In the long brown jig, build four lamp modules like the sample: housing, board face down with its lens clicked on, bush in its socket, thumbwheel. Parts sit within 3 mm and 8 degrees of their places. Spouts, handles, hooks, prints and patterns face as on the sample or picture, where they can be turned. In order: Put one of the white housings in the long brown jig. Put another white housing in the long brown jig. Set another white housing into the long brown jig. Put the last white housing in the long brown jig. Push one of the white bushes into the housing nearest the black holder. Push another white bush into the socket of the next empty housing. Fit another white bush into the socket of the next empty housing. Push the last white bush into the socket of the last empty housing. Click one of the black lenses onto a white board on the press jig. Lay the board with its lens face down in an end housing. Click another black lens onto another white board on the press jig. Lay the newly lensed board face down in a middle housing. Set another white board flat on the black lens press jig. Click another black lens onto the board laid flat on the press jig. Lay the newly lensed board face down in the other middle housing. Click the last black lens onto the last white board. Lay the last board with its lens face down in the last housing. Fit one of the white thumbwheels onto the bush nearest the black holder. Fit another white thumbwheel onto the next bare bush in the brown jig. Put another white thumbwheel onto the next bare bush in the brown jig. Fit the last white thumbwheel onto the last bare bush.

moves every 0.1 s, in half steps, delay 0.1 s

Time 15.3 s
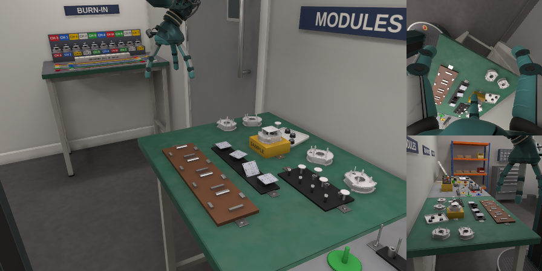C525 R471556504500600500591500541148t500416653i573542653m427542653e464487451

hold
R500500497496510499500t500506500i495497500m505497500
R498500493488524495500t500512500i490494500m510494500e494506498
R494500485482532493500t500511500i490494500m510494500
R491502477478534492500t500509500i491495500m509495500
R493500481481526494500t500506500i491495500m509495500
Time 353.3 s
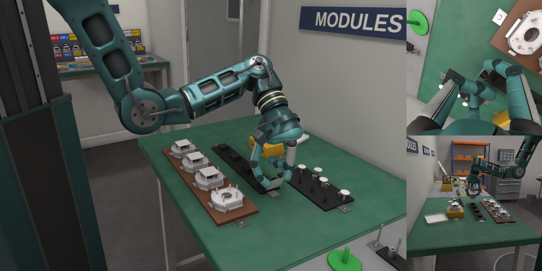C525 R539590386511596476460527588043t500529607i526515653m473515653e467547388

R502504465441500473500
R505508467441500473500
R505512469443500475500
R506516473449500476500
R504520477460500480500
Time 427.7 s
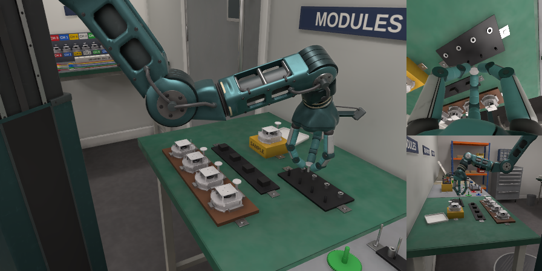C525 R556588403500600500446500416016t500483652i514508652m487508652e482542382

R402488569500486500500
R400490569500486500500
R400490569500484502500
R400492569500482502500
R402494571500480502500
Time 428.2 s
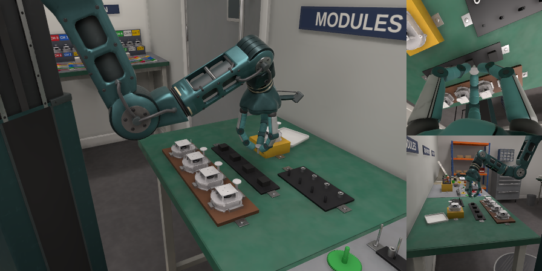C525 R529584421501600500457500410016t500483652i514508652m487508652e463549385

R400498569500478502500
R400498569502476502500
R400500569502474502500
R404502569500474502500
R416508558500478502500
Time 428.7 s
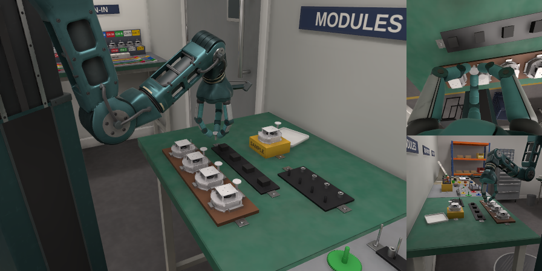C525 R503583440500600500476500403016t500483652i514508652m487508652e451551385

R433516548502482502500
R458518529502488502500
R480516513500494500500
R492510503500498500500
Ri495496498m504497498
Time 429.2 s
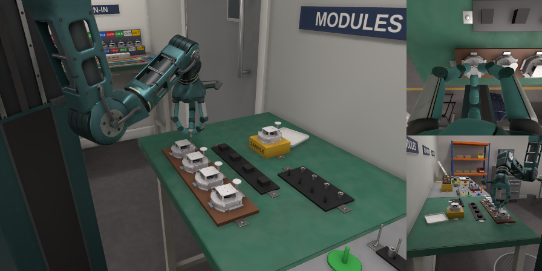C525 R488587450500600499491499400016t500483652i514508652m487508652e447552385

Ri495496498
Ri495496498
Ri495496497
Ri495496497
Ri495496497
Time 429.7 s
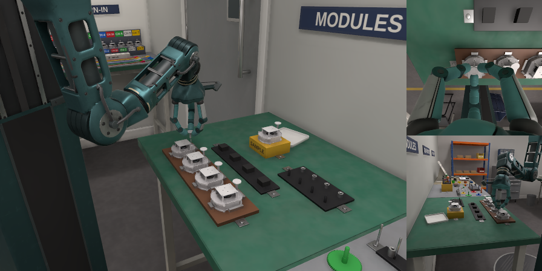C525 R487587451500600500491500400015t500483652i514508652m487508652e447552384

Rt500504498i496496498
Ri496496498
Ri496496498
Ri495496498
R502502502i495496498
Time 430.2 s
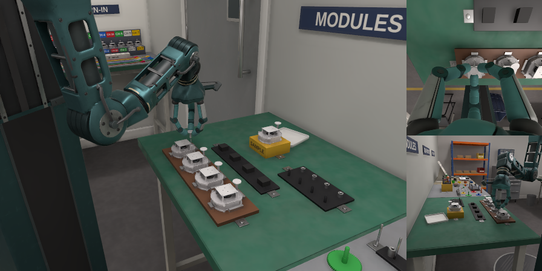C525 R487587451500600500491500400015t500483652i514508652m487508652e447552384

R504504501i495495497
Ri495495497
Ri495495497
Ri495496497
Ri495496497m504497498
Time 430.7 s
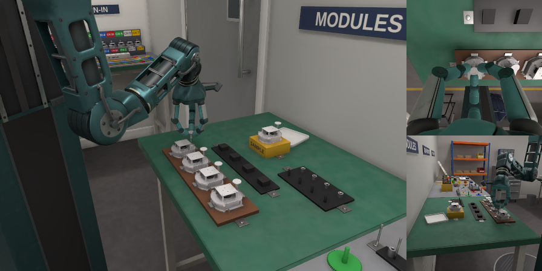C525 R488588451500600500491500400015t500483652i514508652m487508652e447552385

Ri496496497m504497498
Ri496496498m504497498
Ri496496498m504497498
Ri495496498m504497498
Ri495495497m504497498
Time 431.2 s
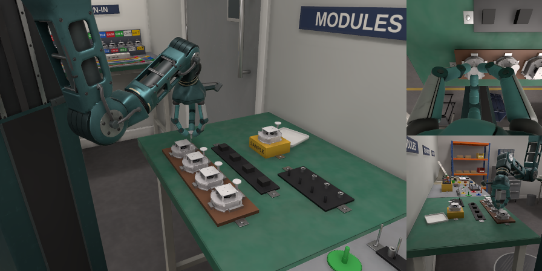C525 R488588451500600500491500400016t500483652i514508652m487508652e447552385

R500502498i495495497m504497498
Ri495495497m504497498
R500502498i495495498m504497498
Ri495496498m504497498
R498502500i495495497m504497498
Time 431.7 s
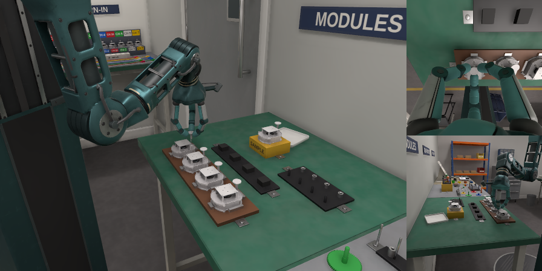C525 R488588450500600500491500400015t500483652i514508652m487508652e447552384

R498502500i495495497m504497498
R500502500i495495497m504497498
R500502500i496496497m504497498
R500502500i496496497m504497498
Ri495495497m504497498
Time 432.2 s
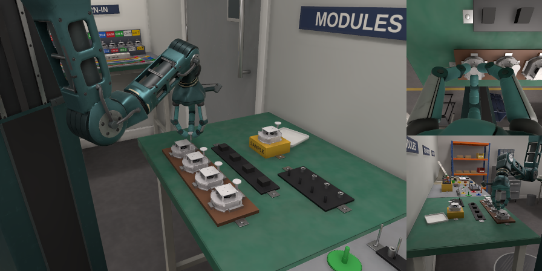C525 R488589450500600500491500400015t500483652i514508652m487508652e447552384

Ri495495498m504497498
Ri495495498m504497498
Ri495495498m504497498
Ri495495497m504497498
Ri495495497m504497498
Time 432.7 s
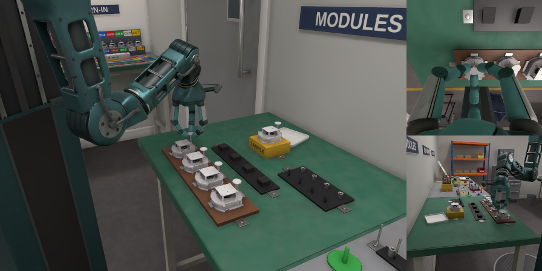C525 R488589450500600500491500400015t500483652i514508653m487508652e447552384

Ri495495497m504497498
Ri495495497m504497498
R500504500i495495497m504497498
R500508500i496495497m504496498
R500510500i496495497m504496498
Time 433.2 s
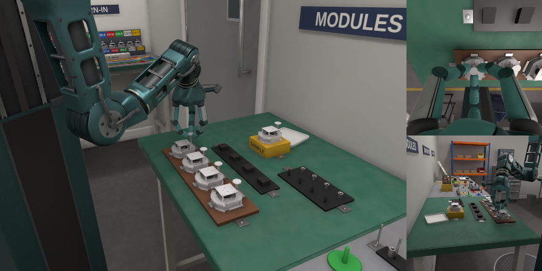C525 R488589450500600500491500400015t500483652i514508652m487508652e447552384

R500510500i496495497m504496498
Rt500504499i495495498m504496498
Ri496495498m504496498
R500500500i495495498m504496498
Ri495495497m504496498
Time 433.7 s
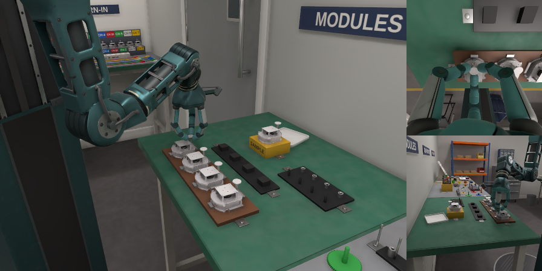C525 R488591450500600500491500400016t500483652i514508652m487508653e446552384

Rt500503499i496496498m503497499
Rt500501499i499499499m501499499
Rt500499500i501500500m499500500
Rt500499500i501501500m499501500
Rt500498500i502501500m498501500
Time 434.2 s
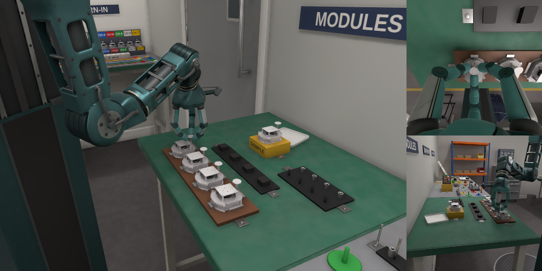C525 R488591450500600500491500400017t500482652i515508653m486508653e446552384

Rt500497500i502501500m498501500
Ri502501500m498501500
Ri502501500m497502500
R500498500
R500488500
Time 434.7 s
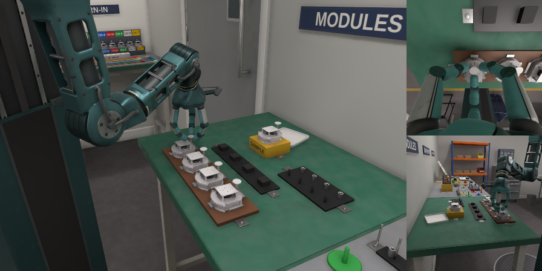C525 R488591450500600500491500400023t500479652i517510653m483510653e446552384

R500476500
R500470500
R500470500
R500482500
hold
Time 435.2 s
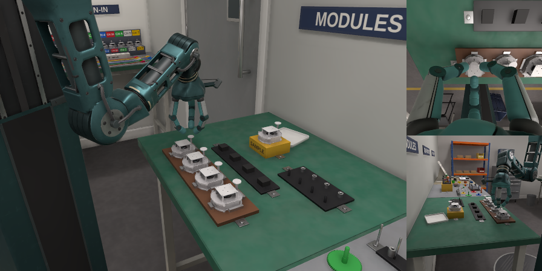C525 R488585451500600500491500400025t500479652i518510653m481511653e447552385

hold
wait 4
R500488500t500494500i505503500m496503500
R500472500t500489500i510506500m491505500
R496448503t500485500i514508500m487508500
R493428507t500483500i515509500m485509500
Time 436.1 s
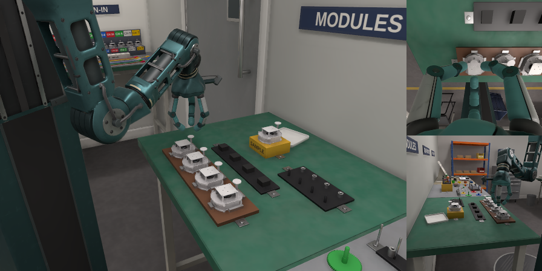C525 R488582451500600500491500400035t500474652i522513653m478513653e448551386

R490416512t500483500i515509500m484509500
R488416514
R490434512
R493456507
R496478503
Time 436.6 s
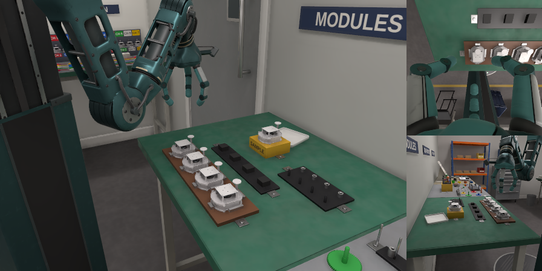C525 R485562453500600500491500400078t500452652i541523653m459524653e455549396

hold
hold
hold
hold
hold
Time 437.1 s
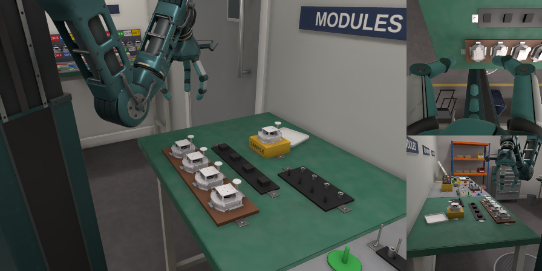C525 R485560454500600500491500400079t500452652i541524653m458524653e456548398

hold
hold
hold
hold
hold
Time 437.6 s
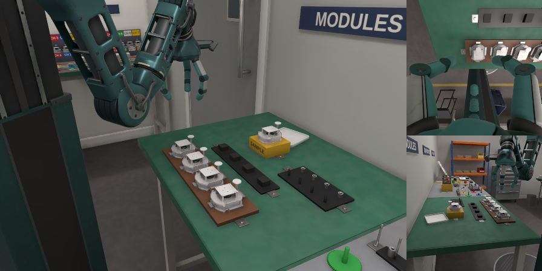C525 R485560454500600500491500400079t500452652i541524653m458524653e456548398

done
